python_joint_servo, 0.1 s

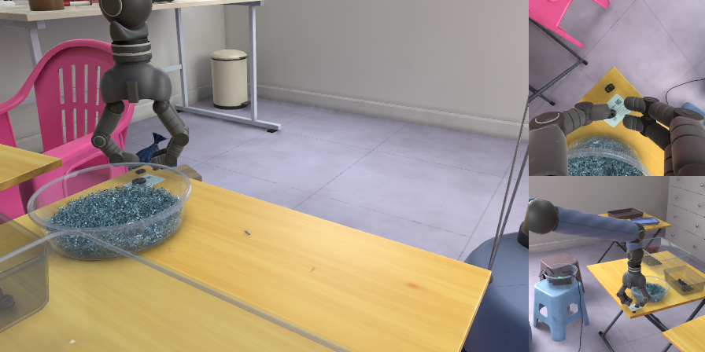R joints 96 71 -114 86 -71 3 -27, 692 -699 575, 0 0 -100, -68 74 0, 19, tips 0 -22 159, 15 19 160, -15 20 160. Torso joints 461. Camera 1176 -109 877, -75 -53 -40, -57 82 -1
arm.servo_j([1.676, 1.237, -1.998, 1.504, -1.240, 0.052, -0.474])
arm.gripper.move(0.019)
arm.move_thumb(0.000, -0.022, 0.159)
arm.move_index(0.015, 0.019, 0.160)
arm.move_middle(-0.015, 0.020, 0.160)
torso.move(0.461)

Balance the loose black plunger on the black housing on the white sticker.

arm.servo_j([1.687, 1.250, -2.004, 1.503, -1.247, 0.056, -0.636])
arm.move_index(0.015, 0.019, 0.161)
arm.move_middle(-0.015, 0.021, 0.160)
